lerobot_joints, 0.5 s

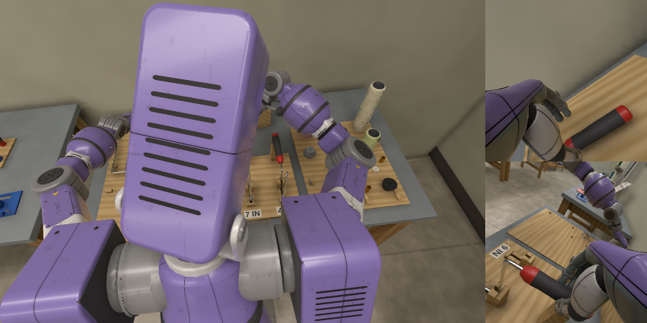R joints 89 35 -50 88 96 -87 -46, 507 -94 190, -9 1 -100, -3 100 1, 20, tips 15 29 124, 24 64 125, 6 63 125, -10 43 56. L joints 96 40 -84 52 62 -29 26, 718 327 58, 16 0 -99, -99 0 -16, 50, tips 15 -14 124, 23 -79 125, 6 -79 125, -10 -40 66. Torso joints 398. Base. Camera -21 -78 861, 55 -1 -84, -10 -99 -6
{"right_j1.pos": 88.6, "right_j2.pos": 35.5, "right_j3.pos": -49.8, "right_j4.pos": 88.1, "right_j5.pos": 95.5, "right_j6.pos": -87.4, "right_j7.pos": -46.0, "right_grip.pos": 21, "right_thumb_x.pos": 14.8, "right_thumb_y.pos": 28.8, "right_thumb_z.pos": 124.0, "right_index_x.pos": 23.6, "right_index_y.pos": 63.6, "right_index_z.pos": 124.9, "right_middle_x.pos": 5.5, "right_middle_y.pos": 63.5, "right_middle_z.pos": 125.3, "right_ring_x.pos": -10.2, "right_ring_y.pos": 42.9, "right_ring_z.pos": 55.9, "left_j1.pos": 96.3, "left_j2.pos": 40.2, "left_j3.pos": -84.1, "left_j4.pos": 52.2, "left_j5.pos": 62.2, "left_j6.pos": -28.5, "left_j7.pos": 26.0, "left_grip.pos": 52, "left_thumb_x.pos": 15.3, "left_thumb_y.pos": -14.0, "left_thumb_z.pos": 124.1, "left_index_x.pos": 23.3, "left_index_y.pos": -79.3, "left_index_z.pos": 125.3, "left_middle_x.pos": 6.0, "left_middle_y.pos": -79.5, "left_middle_z.pos": 125.1, "left_ring_x.pos": -10.0, "left_ring_y.pos": -40.4, "left_ring_z.pos": 65.7, "t1.pos": 397.8, "forward.pos": 0.0, "left.pos": 0.0, "turn_left.pos": 0.0}

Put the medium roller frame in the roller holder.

{"right_j1.pos": 87.2, "right_j2.pos": 35.4, "right_j3.pos": -50.1, "right_j4.pos": 87.6, "right_j5.pos": 94.7, "right_j6.pos": -86.4, "right_j7.pos": -47.2, "right_grip.pos": 5, "right_thumb_x.pos": 17.3, "right_thumb_y.pos": 58.0, "right_thumb_z.pos": 112.1, "right_index_x.pos": 21.5, "right_index_y.pos": 48.0, "right_index_z.pos": 119.2, "right_middle_x.pos": 5.2, "right_middle_y.pos": 47.9, "right_middle_z.pos": 118.4, "right_ring_x.pos": -10.2, "right_ring_y.pos": 42.1, "right_ring_z.pos": 56.5, "left_j1.pos": 96.3, "left_j2.pos": 40.2, "left_j3.pos": -84.1, "left_j4.pos": 52.2, "left_j5.pos": 62.1, "left_j6.pos": -28.5, "left_j7.pos": 26.1, "left_grip.pos": 53, "left_thumb_x.pos": 15.3, "left_thumb_y.pos": -13.3, "left_thumb_z.pos": 124.0, "left_index_x.pos": 23.3, "left_index_y.pos": -79.8, "left_index_z.pos": 125.2, "left_middle_x.pos": 6.0, "left_middle_y.pos": -79.4, "left_middle_z.pos": 125.0, "left_ring_x.pos": -10.1, "left_ring_y.pos": -40.5, "left_ring_z.pos": 65.0, "t1.pos": 397.9, "forward.pos": 0.0, "left.pos": 0.0, "turn_left.pos": 0.0}
